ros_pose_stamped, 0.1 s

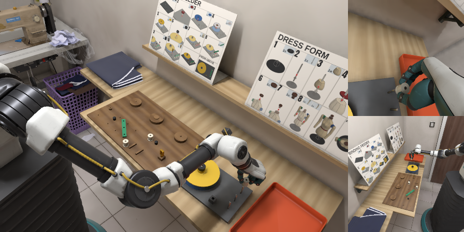R 439 -672 103, -1 1 -100, 65 -76 -1, 16, tips 15 29 124, 24 59 125, 7 61 125, -10 41 59, -21 41 53. Base. Camera -245 -697 919, 67 34 -66, 51 -86 8
pose: {position: {x: 0.4390, y: -0.6719, z: 0.1028}, orientation: {x: -0.937, y: -0.348, z: 0.004, w: 0.006}}
gripper: {position: 0.0156}
thumb: {thumb_x: 0.0154, thumb_y: 0.0292, thumb_z: 0.1244}
index: {index_x: 0.0242, index_y: 0.0585, index_z: 0.1255}
middle: {middle_x: 0.0065, middle_y: 0.0612, middle_z: 0.1252}
ring: {ring_x: -0.0101, ring_y: 0.0411, ring_z: 0.0585}
little: {little_x: -0.0214, little_y: 0.0405, little_z: 0.0533}
base: {forward: 0.0000, left: 0.0000, turn_left: 0.000}

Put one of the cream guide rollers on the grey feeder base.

pose: {position: {x: 0.4405, y: -0.6711, z: 0.0865}, orientation: {x: -0.936, y: -0.352, z: 0.004, w: 0.002}}
gripper: {position: 0.0006}
thumb: {thumb_x: 0.0160, thumb_y: 0.0351, thumb_z: 0.1231}
index: {index_x: 0.0229, index_y: 0.0556, index_z: 0.1245}
middle: {middle_x: 0.0063, middle_y: 0.0585, middle_z: 0.1243}
ring: {ring_x: -0.0104, ring_y: 0.0414, ring_z: 0.0583}
little: {little_x: -0.0205, little_y: 0.0402, little_z: 0.0536}
base: {forward: -0.0001, left: -0.0001, turn_left: 0.000}
